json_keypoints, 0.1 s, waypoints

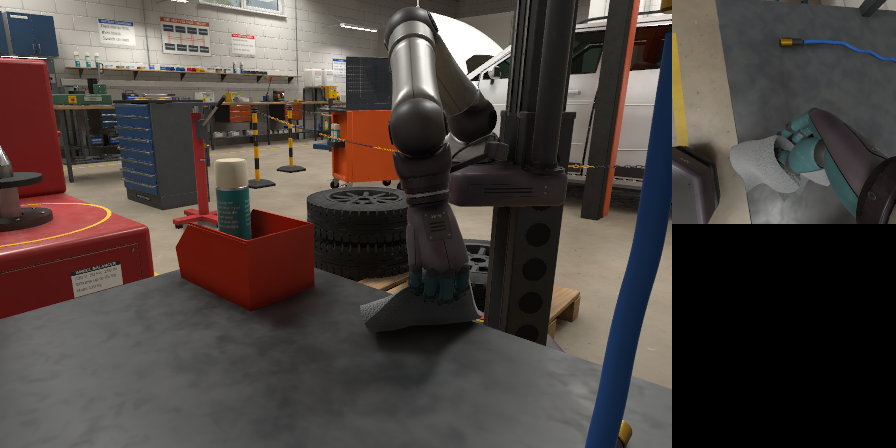R 252 551 77, -14 -47 -87, -8 88 -46, 0, tips 19 41 124, 26 56 126, 4 54 125, -13 50 122, -28 50 109. Camera 430 1182 346, -3 -97 -26, -100 3 0
{"arm": {"points": [267.9, 607.8, 182.2, 252.4, 542.6, 82.1, 250.9, 560.3, 72.8], "thumb": [18.9, 41.0, 123.7], "index": [26.3, 55.5, 125.9], "middle": [3.7, 54.0, 125.2], "ring": [-13.5, 50.2, 122.3], "little": [-27.5, 50.3, 109.3]}}

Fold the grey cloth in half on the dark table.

{"arm": {"points": [206.5, 575.9, 187.5, 228.1, 517.1, 84.7, 223.4, 534.4, 75.8], "thumb": [19.9, 73.2, 105.8], "index": [19.2, 35.6, 116.6], "middle": [4.1, 45.2, 120.4], "ring": [-13.0, 47.9, 121.4], "little": [-27.5, 51.6, 109.2]}}
